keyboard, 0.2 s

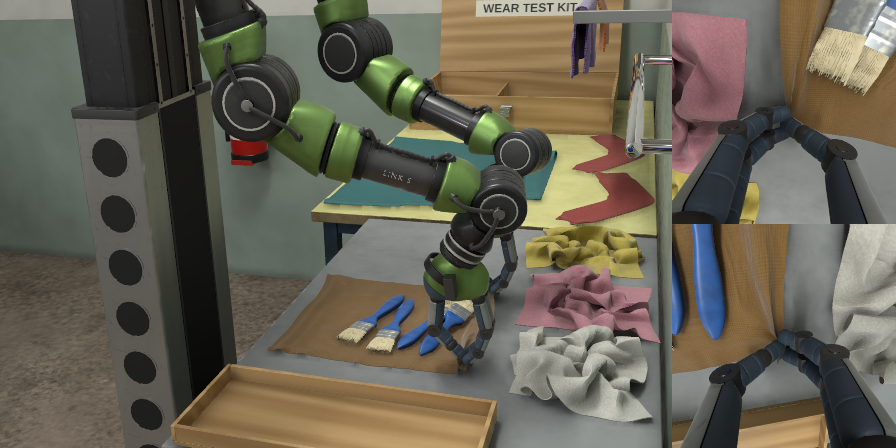R 157 577 1048, 12 99 -4, 94 -13 -32, 0, tips 0 -7 145, 12 3 147, -12 4 146. L 239 577 1279, 12 99 -4, -94 13 32, 0, tips 0 5 144, 12 -2 146, -12 1 145. Base. Camera 1405, -2 34 94, 100 5 0

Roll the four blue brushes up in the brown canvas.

R> a4 r8 w1 l1 L> a5 r8 w1 e1 l1
